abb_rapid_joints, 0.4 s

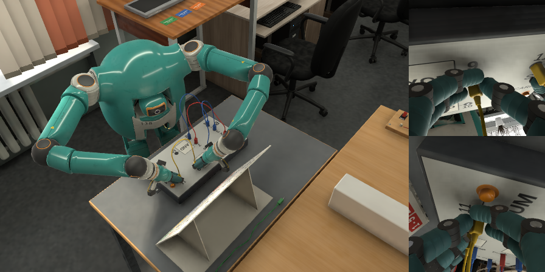R joints 94 60 -73 101 -62 58 15, 466 -37 61, -15 59 -79, -82 -52 -23, 4, tips 0 -13 144, 12 1 142, -12 16 147. L joints 105 54 -88 88 -44 74 -26, 442 58 63, -45 -43 -79, 40 -88 25, 4, tips 0 12 145, 12 -1 142, -12 -17 147. Torso joints 434. Base. Camera 1269 -250 1109, -65 27 -71, 43 90 -5
T_ROB_R: MoveAbsJ [93.7,60.3,-73.5,100.8,-62.4,58.2,14.8], vmax, fine, tool0;
T_ROB_R: g_MoveTo 3.9;
T_ROB_R: Set_thumb [0.0,-12.6,143.9];
T_ROB_R: Set_index [11.5,1.1,141.9];
T_ROB_R: Set_middle [-11.5,15.8,146.5];
T_ROB_L: MoveAbsJ [105.3,54.5,-88.4,88.0,-44.1,73.7,-26.1], vmax, fine, tool0;
T_ROB_L: g_MoveTo 3.6;
T_ROB_L: Set_thumb [0.0,11.6,144.7];
T_ROB_L: Set_index [11.5,-1.4,142.2];
T_ROB_L: Set_middle [-11.5,-16.9,146.7];
Set_torso [433.6];
Set_base [0.0,0.0,0.0];

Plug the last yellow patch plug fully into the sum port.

T_ROB_R: MoveAbsJ [93.5,61.2,-73.0,100.6,-61.6,59.0,13.9], vmax, fine, tool0;
T_ROB_R: g_MoveTo 16.7;
T_ROB_R: Set_thumb [0.0,-18.1,145.0];
T_ROB_R: Set_index [11.5,16.7,147.0];
T_ROB_R: Set_middle [-11.5,16.8,146.5];
T_ROB_L: MoveAbsJ [107.3,55.1,-87.7,85.3,-43.9,78.3,-27.7], vmax, fine, tool0;
T_ROB_L: g_MoveTo 16.4;
T_ROB_L: Set_thumb [0.0,16.9,144.9];
T_ROB_L: Set_index [11.5,-15.4,146.4];
T_ROB_L: Set_middle [-11.5,-17.0,146.8];
Set_base [-0.1,0.0,0.0];
